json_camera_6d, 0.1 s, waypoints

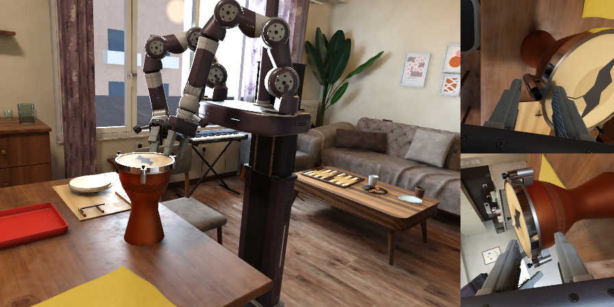R -286 -26 1206, 2 60 -80, -10 80 59, 46. L -196 0 1129, -32 95 2, -69 -22 -69, 42. Base. Camera 575, 8 -97 -24
{"right": {"position": [-0.286, -0.026, 1.206], "rotation": [-0.994, -0.072, -0.076, -0.103, 0.799, 0.593], "gripper": 0.046}, "left": {"position": [-0.196, 0.000, 1.129], "rotation": [0.651, 0.236, -0.722, -0.689, -0.215, -0.692], "gripper": 0.042}, "base": [0.000, 0.000, 0.000]}

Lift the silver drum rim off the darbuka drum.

{"right": {"position": [-0.287, -0.026, 1.206], "rotation": [-0.994, -0.076, -0.075, -0.106, 0.798, 0.594], "gripper": 0.046}, "left": {"position": [-0.199, 0.007, 1.129], "rotation": [0.651, 0.233, -0.722, -0.690, -0.214, -0.691], "gripper": 0.042}, "base": [0.000, 0.000, 0.000]}
